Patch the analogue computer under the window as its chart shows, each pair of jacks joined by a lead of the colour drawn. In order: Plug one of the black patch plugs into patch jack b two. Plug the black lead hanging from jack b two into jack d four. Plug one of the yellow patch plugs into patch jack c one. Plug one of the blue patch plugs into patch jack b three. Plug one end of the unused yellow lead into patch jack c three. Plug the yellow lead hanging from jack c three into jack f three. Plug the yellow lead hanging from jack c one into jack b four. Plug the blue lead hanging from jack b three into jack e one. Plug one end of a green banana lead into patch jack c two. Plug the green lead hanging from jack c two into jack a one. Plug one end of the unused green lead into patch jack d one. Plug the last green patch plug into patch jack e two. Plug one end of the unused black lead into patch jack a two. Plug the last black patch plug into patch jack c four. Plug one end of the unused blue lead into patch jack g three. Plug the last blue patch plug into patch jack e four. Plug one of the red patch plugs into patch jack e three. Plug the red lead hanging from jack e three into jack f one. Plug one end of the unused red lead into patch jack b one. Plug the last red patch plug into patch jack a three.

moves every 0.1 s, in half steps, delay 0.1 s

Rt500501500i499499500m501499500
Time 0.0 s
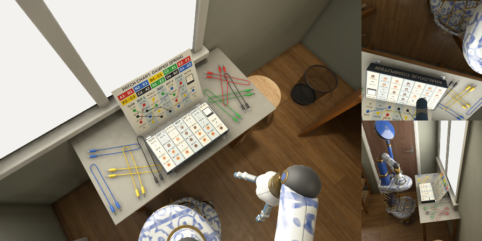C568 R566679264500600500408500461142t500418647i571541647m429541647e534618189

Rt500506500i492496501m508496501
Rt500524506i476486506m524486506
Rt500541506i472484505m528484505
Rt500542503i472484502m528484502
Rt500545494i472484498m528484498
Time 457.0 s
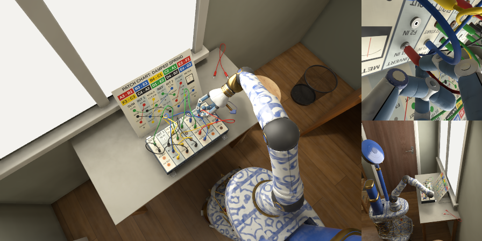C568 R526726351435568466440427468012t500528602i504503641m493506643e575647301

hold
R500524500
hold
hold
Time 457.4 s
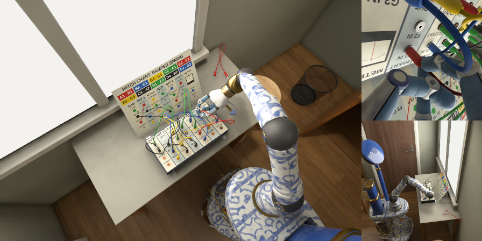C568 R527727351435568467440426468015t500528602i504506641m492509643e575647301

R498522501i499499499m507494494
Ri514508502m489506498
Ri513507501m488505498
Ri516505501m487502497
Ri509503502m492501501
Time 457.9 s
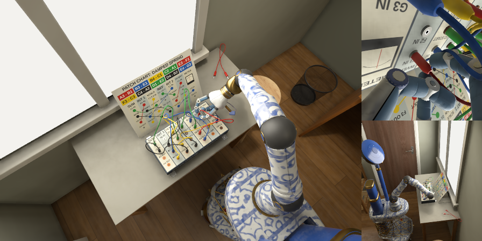C568 R526730352435568466439427468030t500528602i515512642m483514641e575648302

Ri501498503m501497504
Ri496496503m507495503
Ri495495502m506495503
Rm504497502
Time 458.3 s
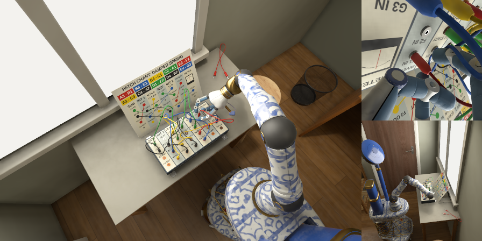C568 R526730351435569466439427468030t500528602i518511646m483511644e574648302

Ri498498501
Rm501499501
hold
R503498501
R517484508
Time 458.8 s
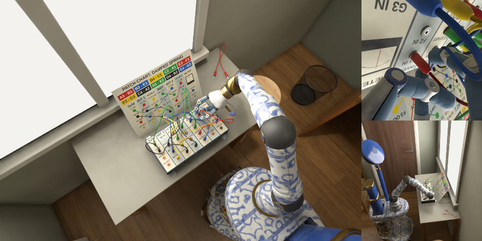C568 R526730351435569466439427468026t500528602i515509647m485509646e574648302

R531464515
R534428518
R532396517
R522374510
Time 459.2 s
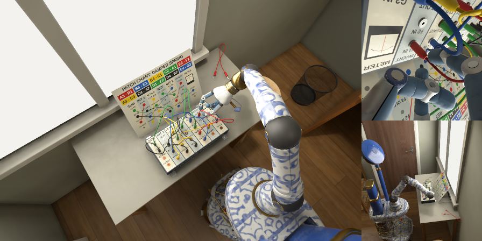C568 R532721354435569467439427468026t500528602i515509647m485509646e578646301

R511368504e519482478
R502384499
R498410501
R500450500
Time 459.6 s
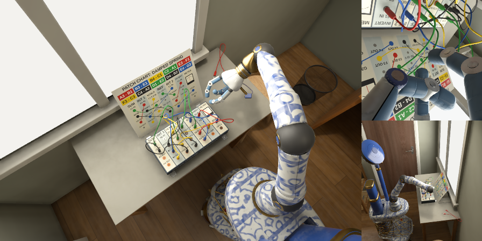C568 R535694356436569467439428468026t500528602i515509647m485509646e583642296

hold
hold
R498500501
hold
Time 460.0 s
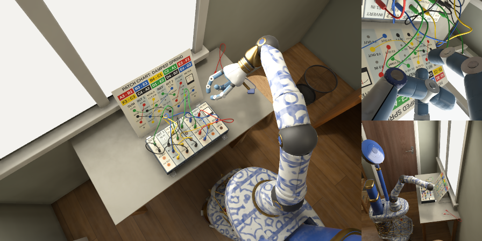C568 R535688356435569467439427468026t500528602i515509647m485509646e584641296

hold
R500492500e498494501
R500480500e497480499
R500466500e498466501
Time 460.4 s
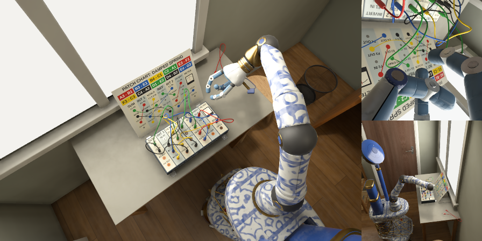C568 R534686356435568466440427468026t500528602i515509647m485509646e583639296

R500456500e500458500
R502446499e502456499
R502450499e502458499
R500460500e500460500
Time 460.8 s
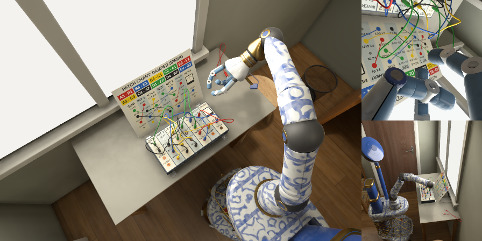C568 R535676355435568466440427468026t500528602i515509647m485509646e584630296

R498462501e498460501
R500458500e501460502
R500460500e501460502
R500460500e500460500
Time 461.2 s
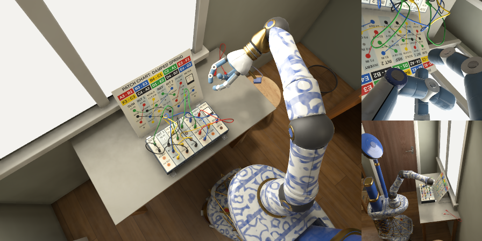C568 R534668356435568466440427468026t500528602i515509647m485509646e584623296

R500462500e500460500
R500462500e500460500
R500464500e498460501
R500470500e498460501
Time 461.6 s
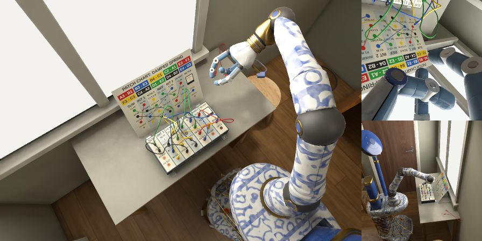C568 R534658356435568466440427468026t500528602i515509647m485509646e584612296

R500482500e498472501
hold
hold
hold
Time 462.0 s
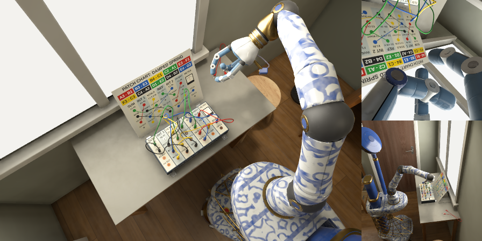C568 R534655356435568466440427468026t500528602i515509647m485509646e583609296

hold
hold
R505492506497506493500
R513492518493514485500
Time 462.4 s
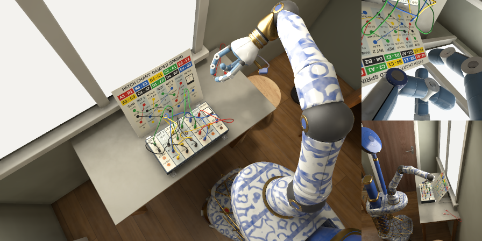C568 R534655356435568466440427468026t500528602i515509647m485509646e583609296

R522524538491526475500
R531562559487538466500
R538584570485548463500
R542592573489552461500
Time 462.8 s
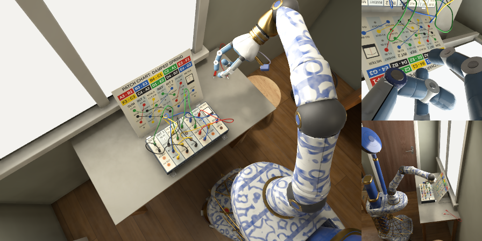C568 R540664366444579474420441491026t500528602i515509647m485509646e580613302

R544596573492554462500
R543598575494556463500e463542534
R543600577495560465500e461546535
R541600576499562468500e463548534
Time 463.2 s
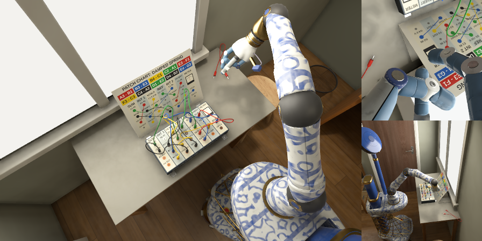C568 R550686383460591488411465531026t500528602i515509647m485509646e573623311

R543598575504562470500e465552533
R543598575507562473500e465558533
R543600575509562476500
R541600572511558480500
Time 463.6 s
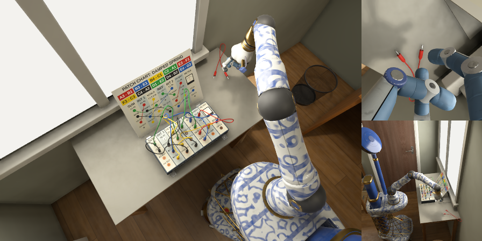C568 R560708400479598504429482568026t500528602i515509647m485509646e566636319

R533600558510546484500
R521594541508532490500
R508574523506516495500
R500550511e488528508
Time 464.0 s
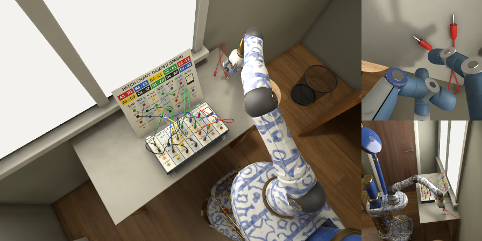C568 R566727411491599513450484585026t500528602i515509647m485509646e563646325

R497524503
R498508501
hold
hold
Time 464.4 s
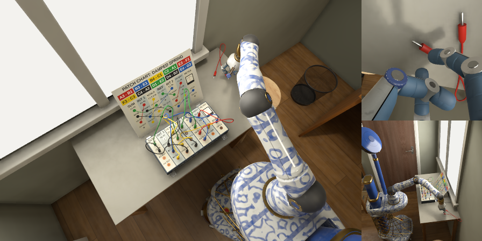C568 R566734413492599515452483586026t500528602i515509647m485509646e562650326

R496512506500506500500
R493524514500510500500
R492532517500512500500
R494532516500512500500
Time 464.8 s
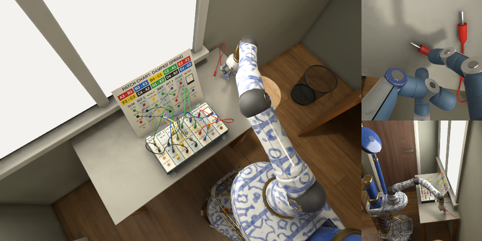C568 R565737415493599515456483588026t500528602i515509647m485509646e562654328

R496534511500512500500
R498536505500512500500
R498534501
R500530500
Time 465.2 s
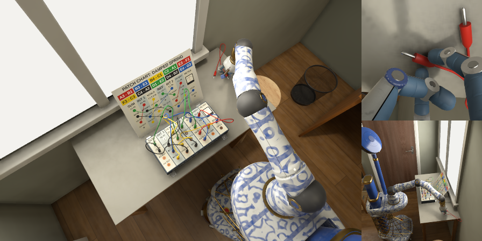C568 R565744417494599516464483592025t500528602i515508646m485508646e562659330

R500532500m500501501
Ri501502502m500501502
R499530498i500502504m500502504
R499530498497500499500i500503504m501502504
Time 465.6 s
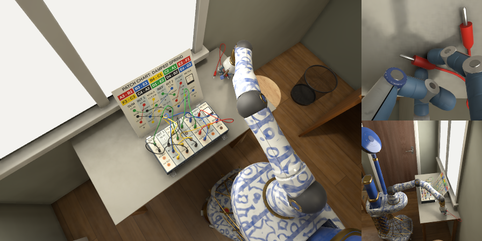C568 R565744417493598517464482592025t500528602i515508645m485508645e562659330

Ri498503504
R499532498i499505504m500503504
R499528498
R500526500
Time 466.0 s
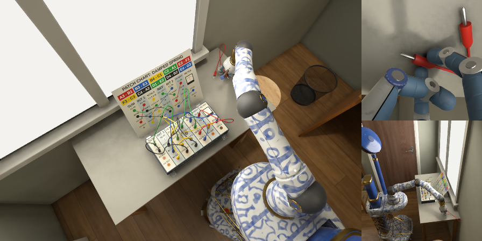C568 R565744417493598517464481592024t500528602i514508648m486508648e562658330

R498526501
hold
hold
Ri490494496m509495497
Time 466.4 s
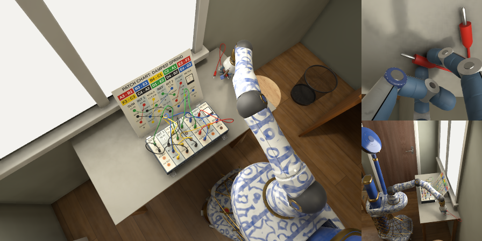C568 R565744416494598517464482592024t500528602i514508648m486508648e562658329

Ri481489488m517490489
hold
Ri486493490
R499522494
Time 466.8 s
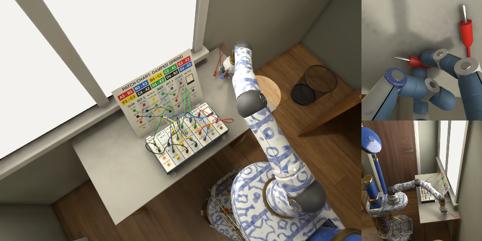C568 R565744417494598517464482592017t500528602i509502644m488505645e562659330

hold
hold
hold
hold
R498498495
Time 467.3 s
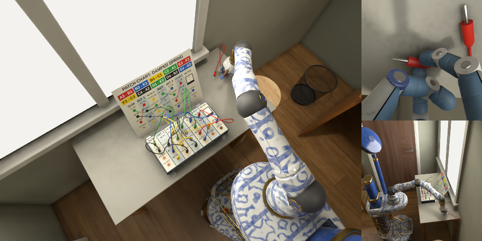C568 R565745417494598517464482592017t500528602i509500643m488504644e562659330

R499476494
R503444488i486497492m515495492e495468485
R509424476i486497492e490452474
R513426461i486496491m514495491
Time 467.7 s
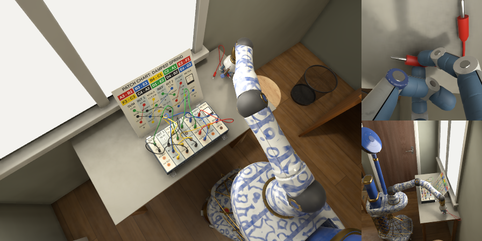C568 R565739416494599516464483592016t500528602i509498643m489501644e561655328

R521436449m515495491
R523438439i486497491
R523442439i486497491m515496491
R520450447
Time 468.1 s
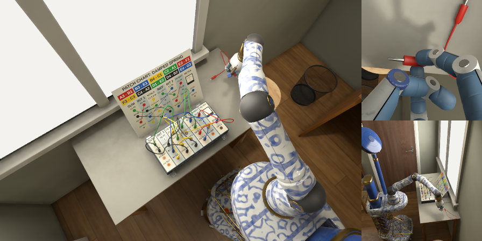C568 R569724405494598517464482592016t500528602i509496642m489499643e559640318

R514462459e497466464
R509478476
R503492492
hold
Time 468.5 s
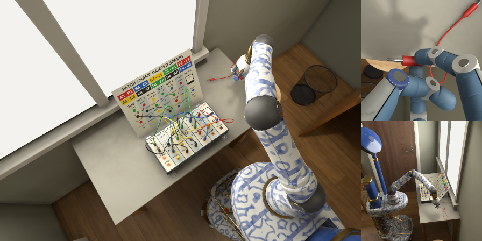C568 R572715396494598516464482592017t500528602i509494641m489498643e559632310

hold
hold
hold
hold
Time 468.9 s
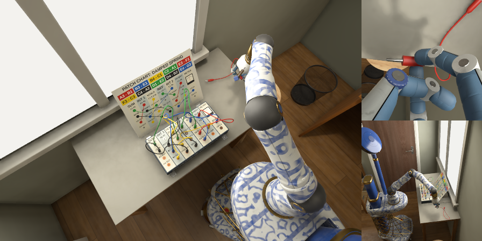C568 R572715396494599516464483592017t500528602i509494641m489498643e559632310

hold
hold
hold
hold
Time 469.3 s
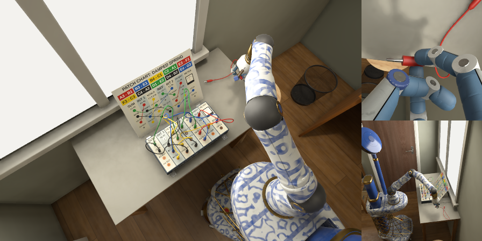C568 R572715396494599516464483592017t500528602i509494641m489498643e559632310

R513512485501484502500
R525524469501466502500
R538534452502450504500
R544544443502440505500e543466498
